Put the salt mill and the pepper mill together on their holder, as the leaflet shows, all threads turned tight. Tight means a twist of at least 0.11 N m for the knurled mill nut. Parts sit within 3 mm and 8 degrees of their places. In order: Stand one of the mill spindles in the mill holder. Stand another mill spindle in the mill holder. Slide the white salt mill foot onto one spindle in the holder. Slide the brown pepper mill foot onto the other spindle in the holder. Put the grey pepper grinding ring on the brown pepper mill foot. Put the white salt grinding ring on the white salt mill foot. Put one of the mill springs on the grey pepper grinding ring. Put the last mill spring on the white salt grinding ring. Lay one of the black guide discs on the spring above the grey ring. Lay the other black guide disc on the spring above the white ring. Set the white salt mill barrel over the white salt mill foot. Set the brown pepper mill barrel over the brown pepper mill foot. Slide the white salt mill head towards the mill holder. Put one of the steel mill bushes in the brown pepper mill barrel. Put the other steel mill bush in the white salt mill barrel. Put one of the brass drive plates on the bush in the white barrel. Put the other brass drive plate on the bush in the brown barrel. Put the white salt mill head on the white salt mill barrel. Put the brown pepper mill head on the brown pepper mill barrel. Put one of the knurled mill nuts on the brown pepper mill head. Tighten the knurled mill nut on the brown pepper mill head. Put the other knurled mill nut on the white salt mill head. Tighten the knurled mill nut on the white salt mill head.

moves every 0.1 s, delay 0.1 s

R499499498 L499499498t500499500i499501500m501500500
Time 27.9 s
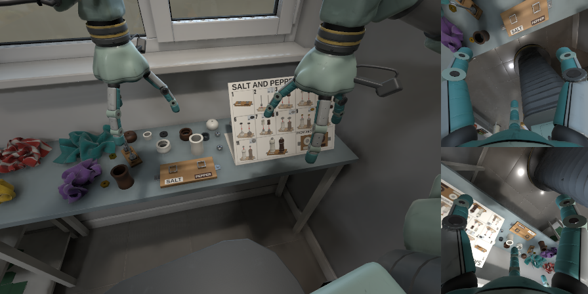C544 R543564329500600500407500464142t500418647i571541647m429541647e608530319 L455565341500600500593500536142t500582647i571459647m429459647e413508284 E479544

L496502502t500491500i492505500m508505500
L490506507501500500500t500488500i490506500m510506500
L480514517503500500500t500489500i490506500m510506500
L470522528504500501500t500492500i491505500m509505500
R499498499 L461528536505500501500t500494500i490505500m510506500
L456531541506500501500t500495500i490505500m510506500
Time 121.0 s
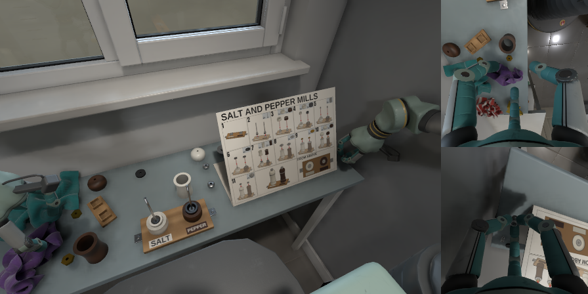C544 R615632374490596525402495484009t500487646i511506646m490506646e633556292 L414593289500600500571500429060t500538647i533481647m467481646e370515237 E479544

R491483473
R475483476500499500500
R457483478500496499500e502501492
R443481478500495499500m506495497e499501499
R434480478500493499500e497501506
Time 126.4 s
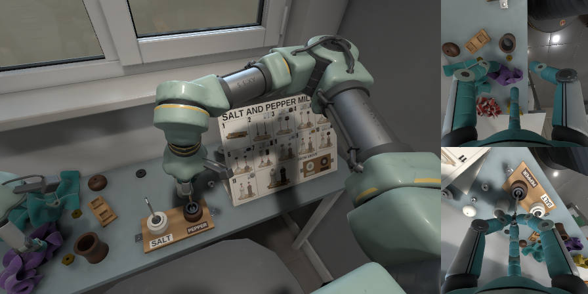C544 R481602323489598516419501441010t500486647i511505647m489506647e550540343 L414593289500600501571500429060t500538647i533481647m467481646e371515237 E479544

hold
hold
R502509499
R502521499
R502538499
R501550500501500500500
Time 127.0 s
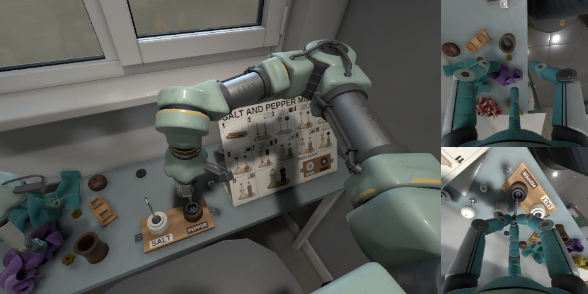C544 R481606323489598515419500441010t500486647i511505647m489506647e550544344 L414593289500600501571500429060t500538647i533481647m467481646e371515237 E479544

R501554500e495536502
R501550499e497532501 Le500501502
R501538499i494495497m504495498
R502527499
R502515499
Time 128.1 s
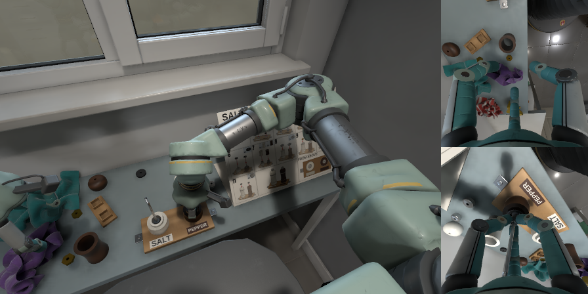C544 R481628323489598516419501441010t500486647i511505647m489505647e549558344 L414593289500600501571500429060t500538647i533481647m467481646e371515237 E479544

R501497499t500498500i501501500m499501500
R501495500t500497500i503501500m497501500
R501488500t500496500i504501500m496502500
R501478500t500494500i507503500m493504500
R501460499t500496500i505503500m495503500
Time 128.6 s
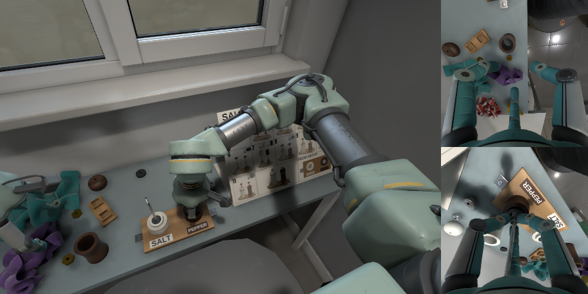C544 R481626323489598516419501441017t500482647i514507647m486507647e549556344 L414593289500600501571500429060t500538647i533481647m467481646e371515237 E479544

R501445499t500498500
R501435499
R501435499
R501446499m500501500
R501460499
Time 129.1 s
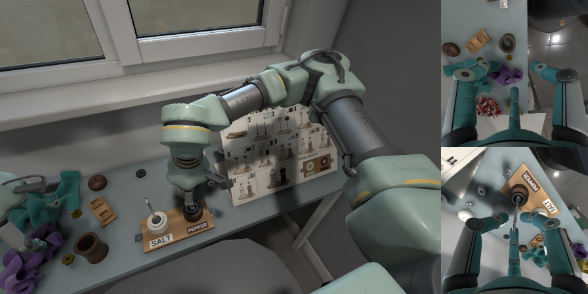C544 R481605323489598516419501441025t500479647i518510647m482510647e550540343 L414593289500600501571500429060t500538647i533481647m467481646e371515237 E479544

R501477499
hold
hold
hold
R501498499
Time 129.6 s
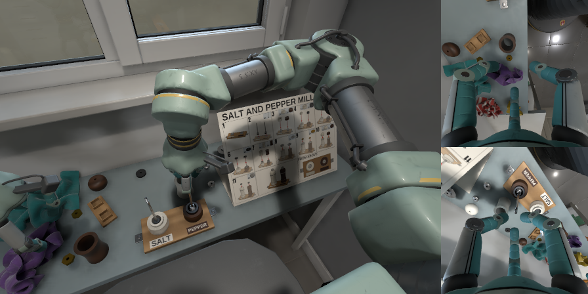C544 R481597323489598516419501441025t500479647i518510647m482510647e551537343 L414593289500600501571500429060t500538647i533481647m467481646e371515237 E479544

hold
R501497499e499496499 L501497499
R501493500e500492500 L501493499e500495502
R501487500e500486500 L501486499e500489502
R501479499e500480500 L501479499e500481502
R501472499e501475500 L501472499e501475502
R501465499e501470499 L501465499e501470501
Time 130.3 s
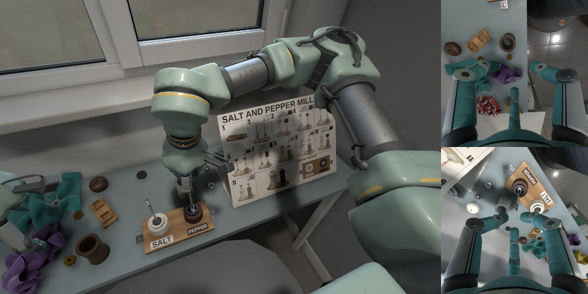C544 R481597323489598516419501441025t500479647i518510647m482510647e551534342 L414593289500600501571500429060t500538647i533481647m467481646e371514237 E479544

R501465499e501469500 L501464499e501469501
R501467499e500470500 L501466500e501469502
R501470499e500472500 L501470499e501471503
R501471499e500473500 L501471499e501472503
R501471499e500473500 L501471499e501472502
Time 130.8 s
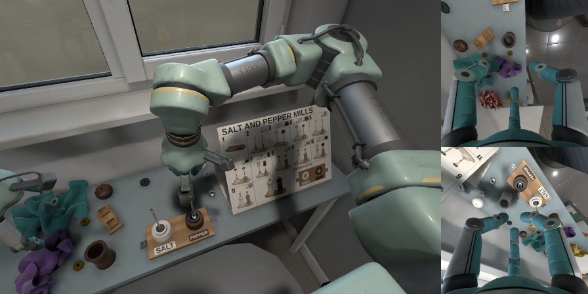C544 R481595323489598516419501441025t500479647i518510647m482510647e551534342 L414592289500600501571500429060t500538647i533481647m467481646e371513236 E479544

R501472499e500474500 L502472499e500473503
R501471499e501473500 L502470499e500472503
R501471499e500473500 L502471499e500472503
R501471499e501473500 L501470499e500472502
R502471499e501473500 L501471499e500473502
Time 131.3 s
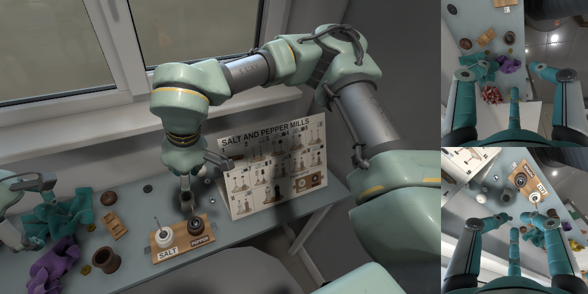C544 R481595323489598516419501441025t500479647i518510647m482510647e551534342 L414591289500600501571500429060t500538647i533481647m467481646e371513236 E479544

R502472499e501474500 L501472499e500473503
R501472499e501474501 L501472499e500473503
R501475499e500476501 L501475499e500474504
R501481499e500481501 L501481499e500479505
R501489499e500488501 L501488499e500487505
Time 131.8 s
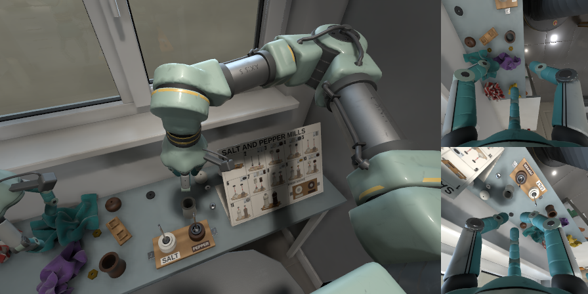C544 R481596323489598516419501441025t500479647i518510647m482510647e551534342 L414592289500600501571500429060t500538647i533481647m467481646e371513236 E479544

hold
hold
hold
hold
R502497499
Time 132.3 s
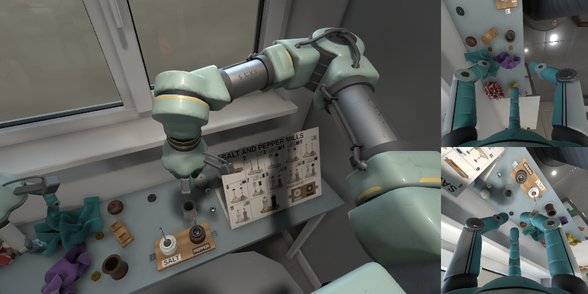C544 R481597323489598516419501441025t500479647i518510647m482510647e551536342 L414594289500600500571500429060t500538647i533481647m467481646e371515237 E479544

L502498499
B500499502
B500495511
B499489525
B499482540
B500476552
